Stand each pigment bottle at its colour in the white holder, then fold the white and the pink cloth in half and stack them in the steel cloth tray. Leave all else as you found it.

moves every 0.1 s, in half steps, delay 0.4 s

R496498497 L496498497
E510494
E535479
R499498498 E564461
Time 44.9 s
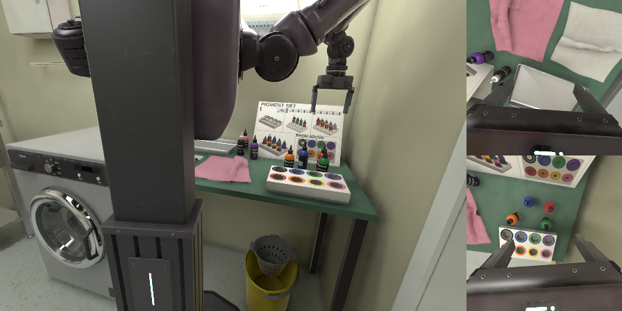C519 R593524449500600500600500496110e582437375 L476535494500600500400500504110e414453454

E582450
E579452
R497498497 E555467
hold
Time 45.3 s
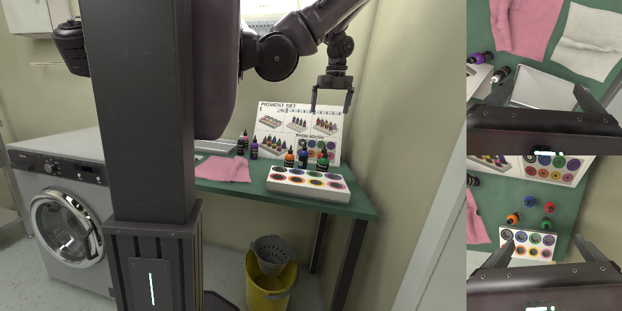C519 R593524449500600500600500496110e582437376 L476535494500600500400500504110e414453454

hold
hold
hold
hold
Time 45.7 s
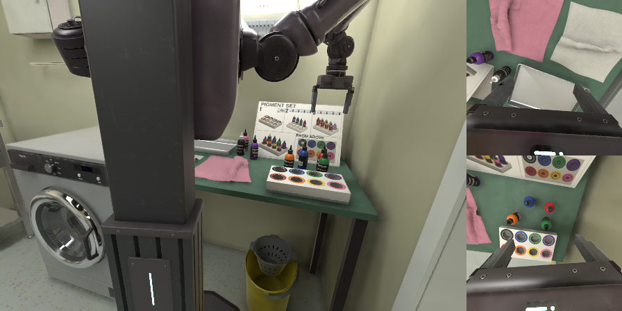C519 R593524449500600500600500496110e582437376 L476535494500600500400500504110e414453454

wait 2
B502508500
B505521500
B508531500
B508530500
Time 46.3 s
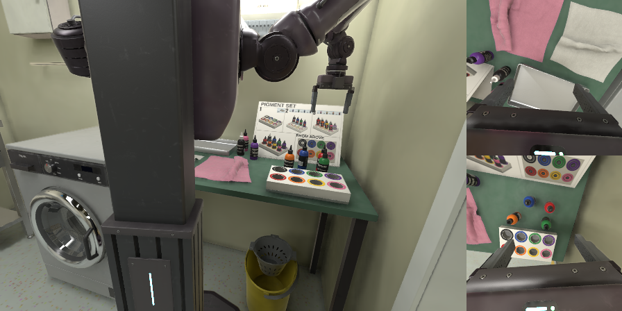C519 R593524449500600500600500496110e582437375 L476535494500600500400500504110e414453454

B504518500
hold
L522496489
hold
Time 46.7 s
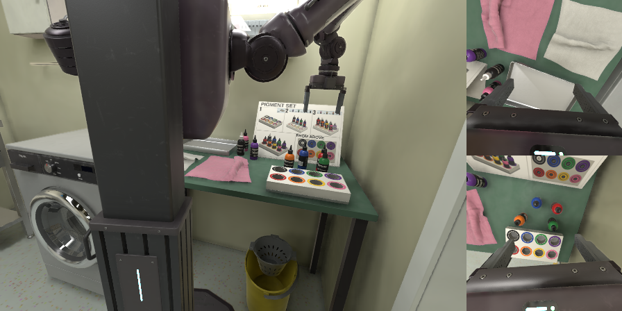C519 R582524452500600500600500496110e571437379 L464535497500600500400500504110e402453457

hold
hold
hold
hold
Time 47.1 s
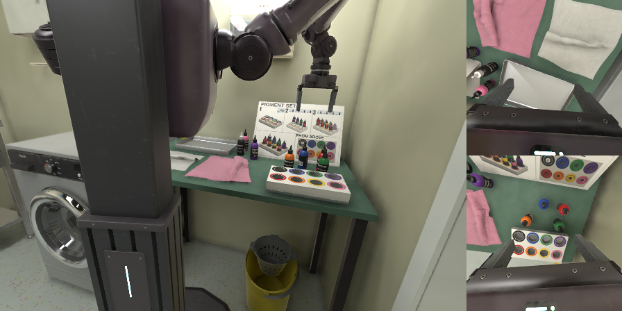C519 R583524452499600500600501496110e570437378 L465535496499600500400499504110e403453457

hold
hold
hold
R496498498 L496500498
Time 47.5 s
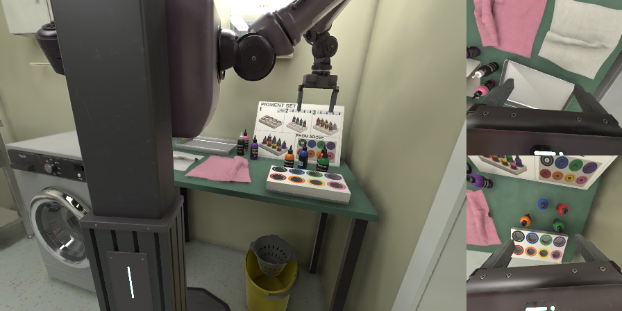C519 R581524453500600500600500496110e570437379 L463535498500600500400500504110e402453457

hold
Re504494508 Le504498504
Re506490510 Le504494506
Re508490510 Le504492506
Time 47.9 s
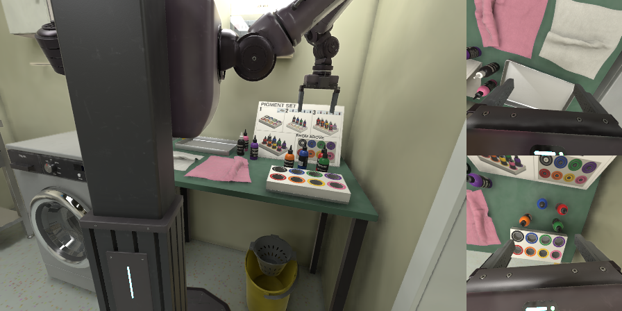C519 R582524452500600500600500496110e570437379 L464535497500600500400500504110e402453457

R500502496e510490510 Le504492506
Re510486512 L498500498e504490506
Re510484512 Le504488508
Re512482512 Le504486508
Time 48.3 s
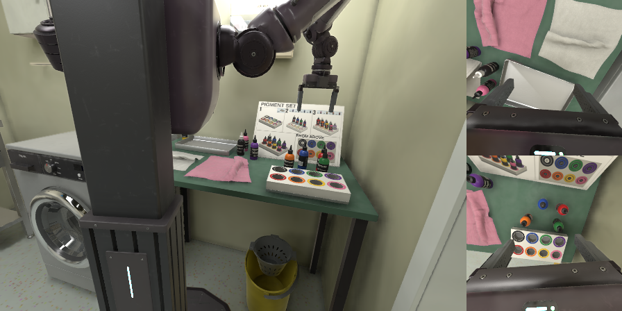C519 R581524452500600500600500496110e571435379 L464535497500600500400500504110e402452458

Re513480514 Le506484508
Re513480514 Le506484508
Re513480515 L498502496e506484508
Re513478515 Le506484508
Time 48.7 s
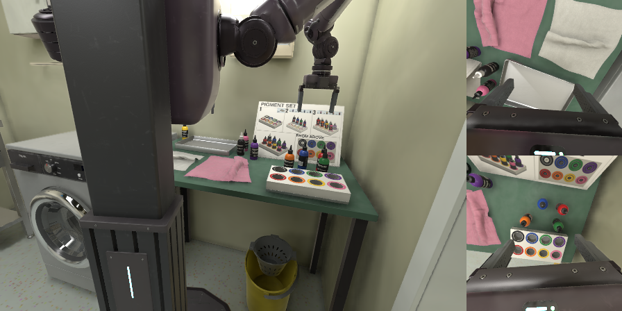C519 R581524452500600500600500496110e573431380 L464535497500600500400500504110e402449459

Re513478515 Le506484508
Re513480515 Le508484508
Re513482515 Le508484506
Re513482515 Le508486506
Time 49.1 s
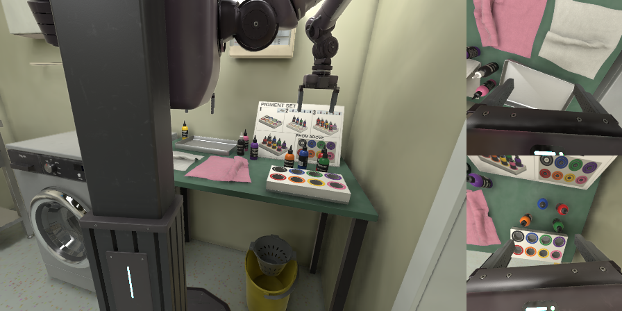C519 R582524452500600500600500496110e576426382 L464535497500600500400500504110e402445461

Re513482517 Le508486506
Re513482517 L498498498e510484506
Re513482517 Le510484506
Re513482517 Le512482504
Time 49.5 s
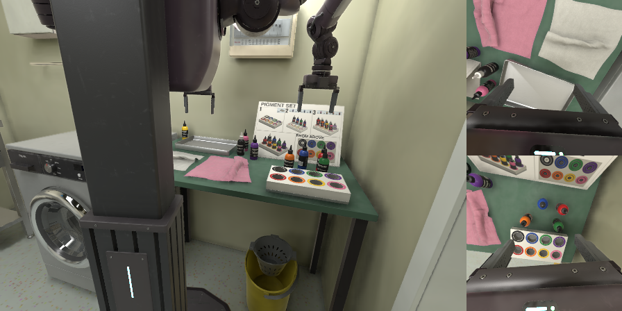C519 R581524452500600500600500496110e578422384 L464535497500600500400500504110e403441462

Re513484517 Le512482504
Re511484518 Le512484504
Re511486516 Le512486504
Re509490514 L498496496e510488502
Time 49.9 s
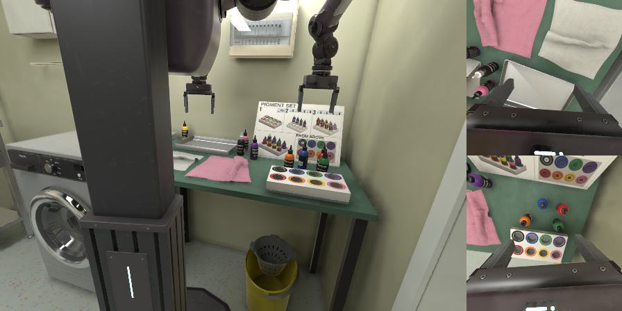C519 R582524452500600500600500496110e581417387 L464535497500600500400500504110e404437463

R496496496e508494512 Le510490502
Re506496510 Le510492502
Re504498510 Le510494500
Re504500508 Le508496500
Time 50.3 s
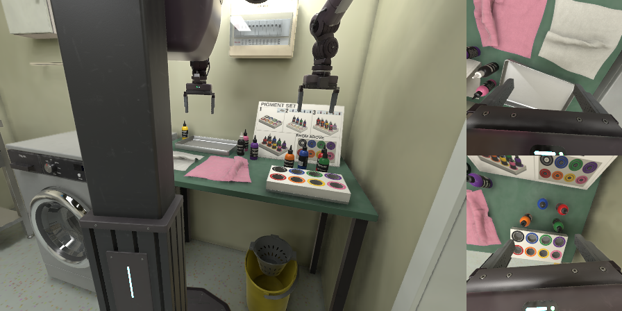C519 R582524452500600500600500496110e583413389 L464535497500600500400500504110e405433464

L498496498
hold
R498496496
hold
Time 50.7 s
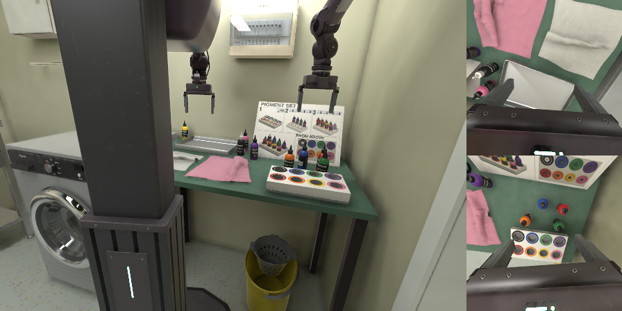C519 R581524452500600500600500496110e584412390 L464535497500600500400500504110e406431464

hold
hold
L500498496
L506500494500504496500
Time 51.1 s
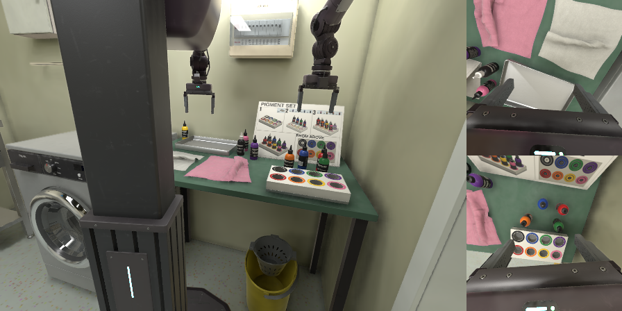C519 R581524452500600500600500496110e584412390 L464535497500600500400500504110e406431464

L518504489498508492500
L531508485498512488500
L545512480497518484500e506528502
L555512476499522480500e500538500
L565510473499526476500e500542498
L575508471501528470500e500546500
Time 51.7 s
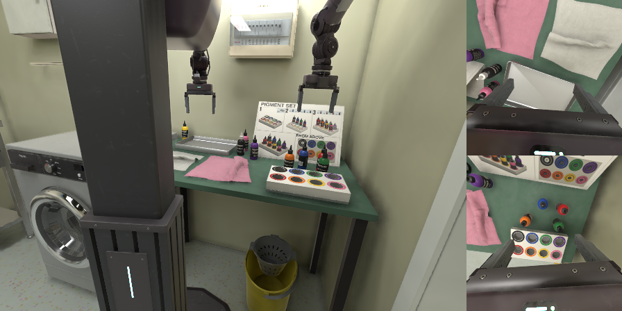C519 R581524452500600500600500496110e584412390 L467536496504600499400504508110e406432464

L583506471503530466500e498554496
L587500472505530464500e498562492
L589494478508528460500e498562490
L587488484512526457500e493564486
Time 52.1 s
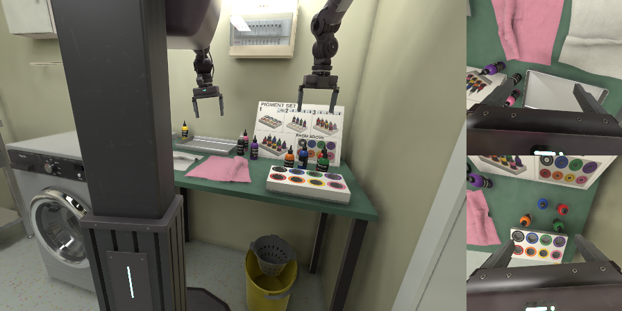C519 R581524452500600500600500496110e584411390 L481539491519598495405520526110e405441464

L584482493518522457500e493570482
L576478505522518457500e493574476
L563476519526514457500e491576470
L545478534530506461500e489576464
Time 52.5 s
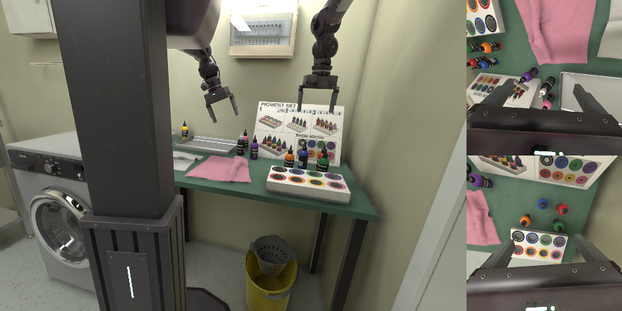C519 R581524452500600500600500496110e584411390 L500539486545589493423543547110e404454462

L526484551535498465500e488576460
L505494564537492472500e488576454
L477508575537486480500e488574446
L451524582538478490500e488572440
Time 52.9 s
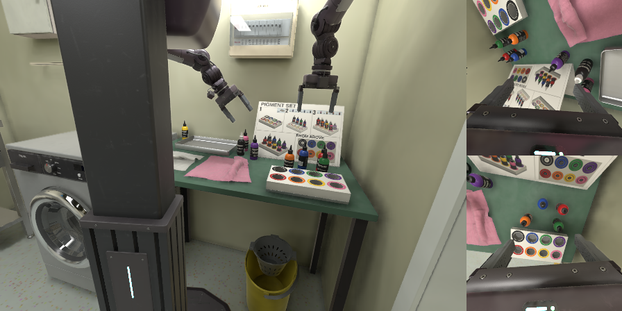C519 R581524452500600500600500496110e584411390 L516534489570572500445554564110e401471456

L423546587532468505500e493568434
L413556580515458517500e510556442
L434542553493454524500e528534461
L465518523477454523500e543516482
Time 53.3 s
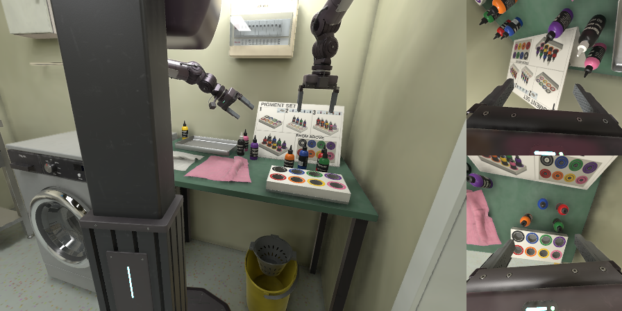C519 R581524452500600500600500496110e584411390 L516535504580555523449544574110e397487444

L482498507471454519500e548504494
L478488503471456519500e546500498
L462486502473456517500e542500494
L440486502475456517500e534504489
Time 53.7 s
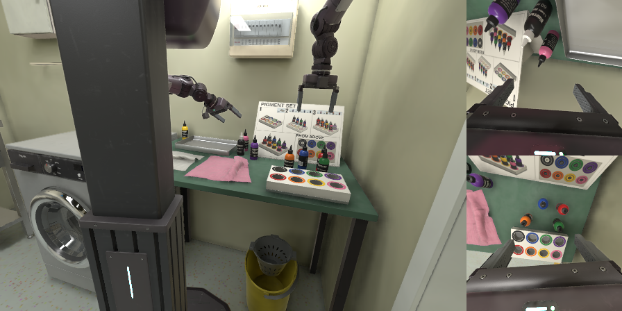C519 R581524452500600500600500496110e584411391 L500545519561563547424532556110e401496435

L418488501475456517500e525506485
L396494500473456515500e519510481
L380500499473456513500e511512480
L372508493472460511500e503514478
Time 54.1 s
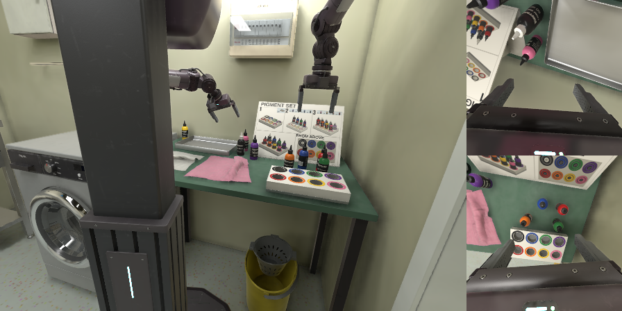C519 R582524452500600500600500496110e584411391 L494544520535581548406529520110e409497433

L371512485472466509500e499512480
L379512477472470507500e495510482
L389512469472474505500
L400512464474478503500
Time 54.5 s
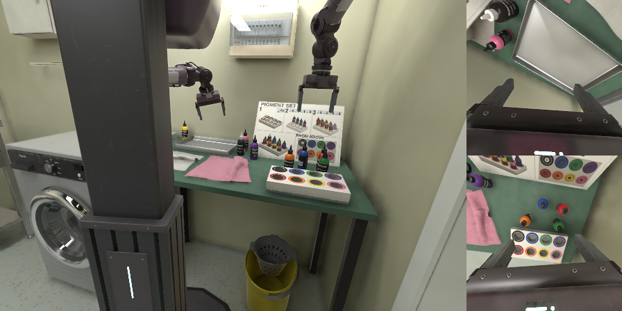C519 R581524452500600500600500496110e584411391 L470543521511592537403519483110e410500427

L416512463478480501500
L431510467480484501500
L443508470484488501500
L455504474488490500500
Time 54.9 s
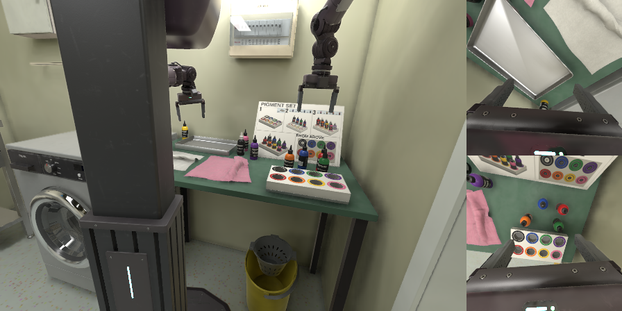C519 R581524452500600500600500496110e584411391 L445546515501598518409509459110e409503422

L467502479490492500500
L481500487494494500500
L492500494498498500500
hold
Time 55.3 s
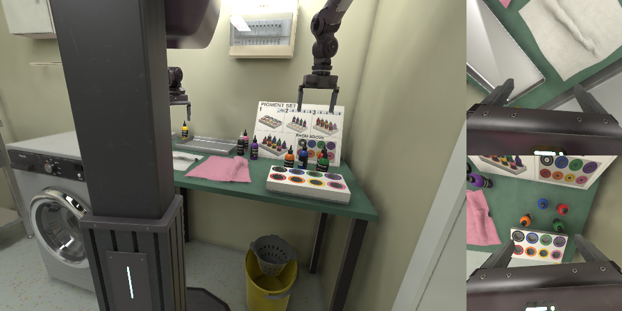C519 R581524452500600500600500496110e584411391 L431549508500600504414502448110e409505418

hold
hold
hold
L498498496
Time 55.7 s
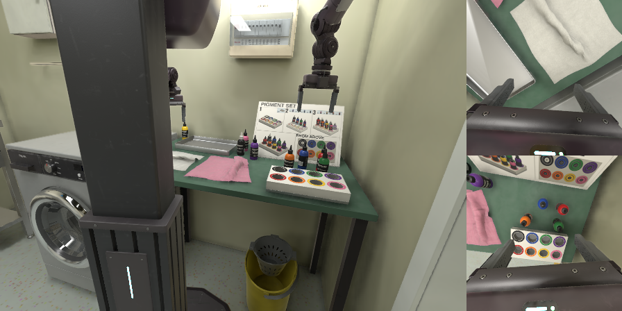C519 R581524452500600500600500496110e584411391 L428549506500600500416500446110e409505418

L496498496
L496498496
hold
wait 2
R498498498
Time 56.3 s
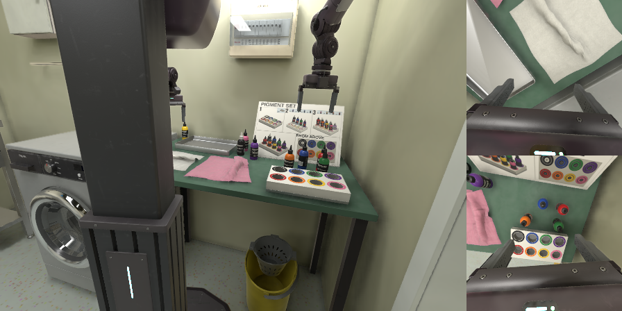C519 R581524452500600500600500496110e584411391 L427549506500600500416500446110e408505418

R494502500502500500500
R488508506504498502500
R483512513508498502500
R479518519512498502500
R471522523514496503500e512542494
R465524529516496503500e514552491
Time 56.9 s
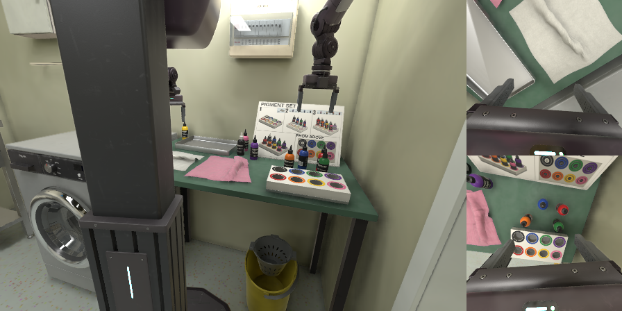C519 R581525453499600501600501496110e584413391 L427549506500600500416500446110e408505418

R459526536520498505500e512556492
R454526542522500505500
R448524546524502505500
R446520548526504505500
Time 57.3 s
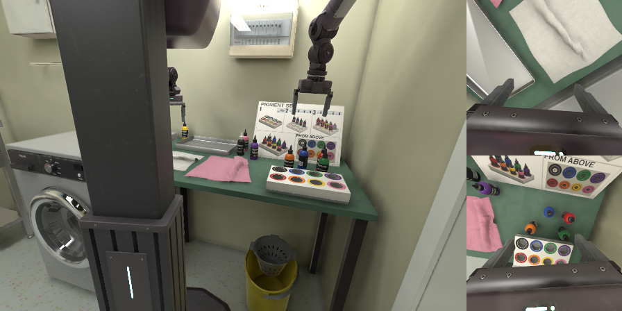C519 R576529458497600510600503499110e587420389 L427549506500600500416500446110e408505418

R444516554530508505500
R446510554530512507500
R448504554530516507500e491592476
R450498554530520507500e483600477
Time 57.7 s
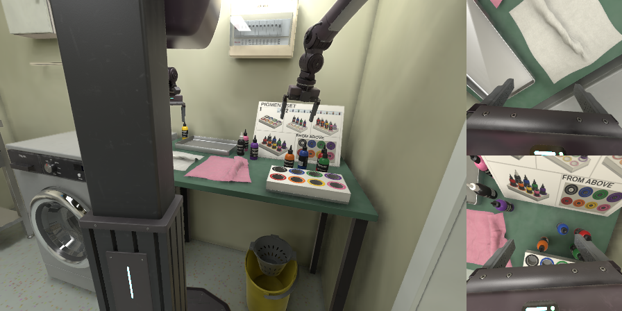C519 R566536469493596526600507499110e588434387 L427549506500600500416500446110e408505418

R456494550528524507500e475600477
R464488548526530507500e469596477
R474486539524534507500e461596476
R481486529520538507500e453594474
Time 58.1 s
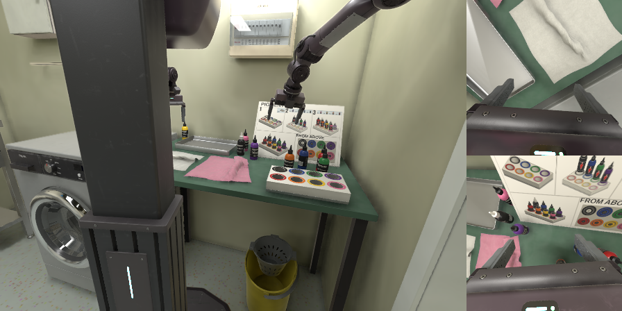C519 R554538481493588548599513491110e587452382 L427549506500600500416500446110e408505418

R491488516516542507500e445590474
R496490506510544510500e439584476
R502494494506546512500e433578479
R505500484500548512500e427574479
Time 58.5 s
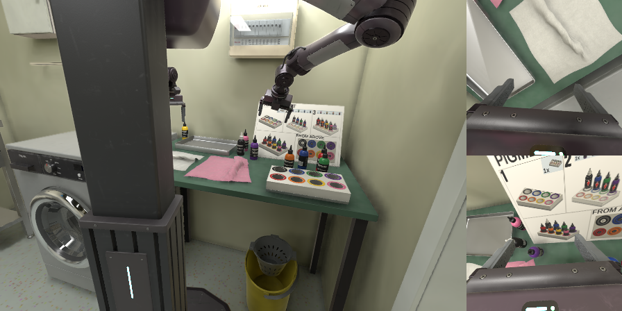C519 R548536491502577564593522471110e578473377 L427549506500600500416500446110e409505418

R507508472497550514500e421568481
R504512460493548516500e419560481
R500518450487546519500e419550483
R494522444485544521500e419542489
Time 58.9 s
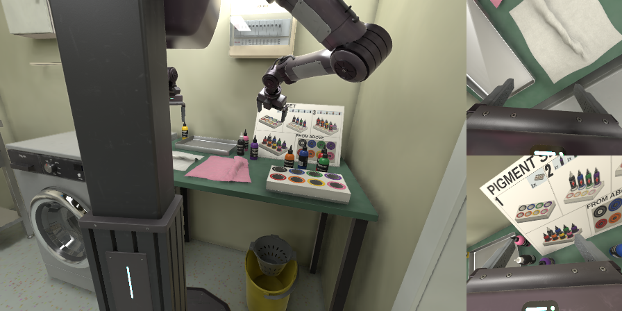C519 R548535492519574565576531443110e564490371 L427549506500600500416500446110e409505418

R487524438483542521500e419536489
R481526435479540523500
R473524433477536523500
R469522435479532523500
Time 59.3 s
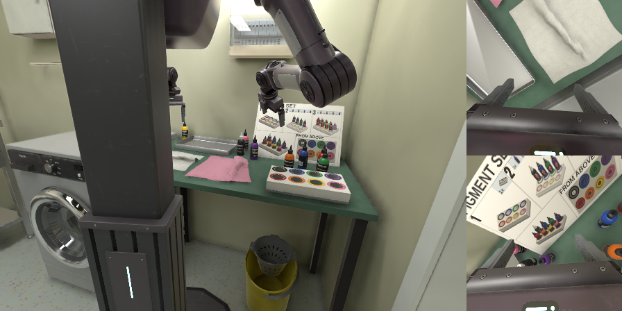C519 R549538483529582550546534418110e546501366 L427549506500600500416500446110e409505418

R465520437479528523500
R462518442479526523500
R462514448481522521500
R464510453483518521500
